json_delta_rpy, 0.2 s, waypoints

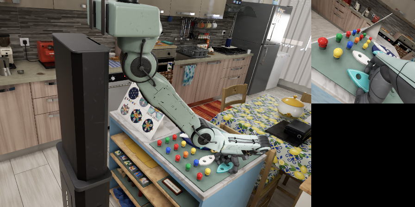R 610 -108 13, -7 -1 -100, -9 100 0, 35, tips 21 19 134, 21 93 136, 8 52 89, -13 48 80. Base. Camera -307 -632 812, 55 72 -43, 82 -56 11

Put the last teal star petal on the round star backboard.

{"arm": {"position": {"x": 0.0, "y": 0.1, "z": -0.2}, "rotation": {"roll": 0.1, "pitch": 0.0, "yaw": 0.0}, "grip": 0.25, "thumb": {"thumb_x": 1.0, "thumb_y": 5.0, "thumb_z": -6.0}, "index": {"index_x": 1.0, "index_y": -5.0, "index_z": -6.0}, "middle": {"middle_x": 0.0, "middle_y": 0.0, "middle_z": -0.1}, "ring": {"ring_x": 0.0, "ring_y": 0.0, "ring_z": -0.9}}, "base": {"forward": 0.3, "left": 0.0, "turn_left": 0.0}}
